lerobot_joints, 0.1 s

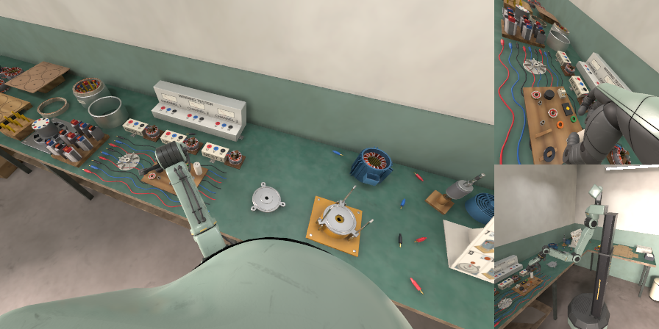R joints -49 18 102 -7 -83 11, 479 448 121, 0 1 -100, 80 59 0, 25, tips 22 26 129, 23 87 131, 8 52 89, -13 48 80. Torso joints 678. Base. Head 19 54. Camera 99 24 848, 55 19 -81, 33 -94 0
{"j1.pos": -48.8, "j2.pos": 17.5, "j3.pos": 101.8, "j4.pos": -7.1, "j5.pos": -82.8, "j6.pos": 11.1, "grip.pos": 22, "thumb_x.pos": 22.2, "thumb_y.pos": 26.0, "thumb_z.pos": 128.6, "index_x.pos": 22.5, "index_y.pos": 87.3, "index_z.pos": 130.7, "middle_x.pos": 8.2, "middle_y.pos": 52.4, "middle_z.pos": 89.2, "ring_x.pos": -13.2, "ring_y.pos": 48.5, "ring_z.pos": 79.6, "t1.pos": 677.8, "forward.pos": 0.0, "left.pos": 0.0, "turn_left.pos": 0.0, "pan.pos": 19.3, "tilt.pos": 54.4}

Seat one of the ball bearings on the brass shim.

{"j1.pos": -51.7, "j2.pos": 21.4, "j3.pos": 90.6, "j4.pos": -5.2, "j5.pos": -74.6, "j6.pos": 9.2, "grip.pos": 22, "thumb_x.pos": 22.3, "thumb_y.pos": 26.0, "thumb_z.pos": 128.6, "index_x.pos": 22.5, "index_y.pos": 87.4, "index_z.pos": 130.7, "middle_x.pos": 8.2, "middle_y.pos": 52.4, "middle_z.pos": 89.3, "ring_x.pos": -13.2, "ring_y.pos": 48.8, "ring_z.pos": 79.9, "t1.pos": 677.8, "forward.pos": 0.0, "left.pos": 0.0, "turn_left.pos": 0.0, "pan.pos": 19.1, "tilt.pos": 54.4}
